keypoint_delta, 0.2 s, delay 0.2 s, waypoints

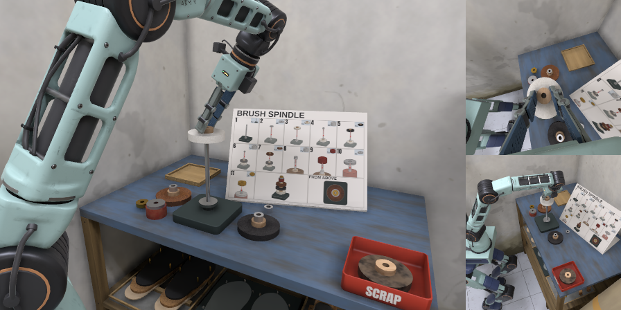R -64 172 781, -47 84 27, 49 0 87, 33. Base. Camera 443, 0 31 95, 100 0 0

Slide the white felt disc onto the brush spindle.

R501507500502501505498501497 B500501500
